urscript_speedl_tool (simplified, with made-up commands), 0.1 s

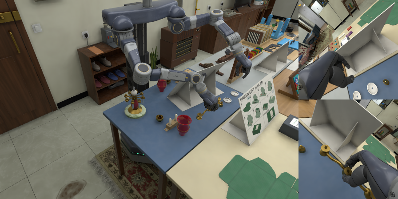R 373 792 906, 8 99 11, 85 -1 -53, 19, tips 15 28 124, 24 61 125, 6 64 125, -9 41 58, -21 39 53. L 592 664 1075, 4 100 2, -69 1 73, 12, tips 15 -28 124, 15 -66 125, 6 -43 74, -10 -40 66, -21 -39 60. Base. Camera 917, 0 63 78, 100 0 0

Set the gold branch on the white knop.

right: speedl(in_tool([-0.076, -0.047, -0.221, 0.00, 0.00, 0.00]), a=5)
right: rq_move(243)
right: set_thumb([0.000, 0.000, 0.000])
right: set_index([0.000, 0.000, 0.000])
right: set_middle([0.000, 0.000, 0.000])
right: set_ring([0.000, 0.000, 0.000])
right: set_little([-0.004, 0.010, -0.008])
left: speedl(in_tool([0.000, 0.000, 0.000, 0.00, 0.00, 0.00]), a=5)
left: rq_move(222)
left: set_thumb([0.000, 0.000, 0.000])
left: set_index([0.000, 0.000, 0.000])
left: set_middle([0.000, 0.000, 0.000])
left: set_ring([0.000, 0.000, 0.000])
left: set_little([0.000, 0.000, 0.000])
set_base([0.000, 0.000, 0.00])
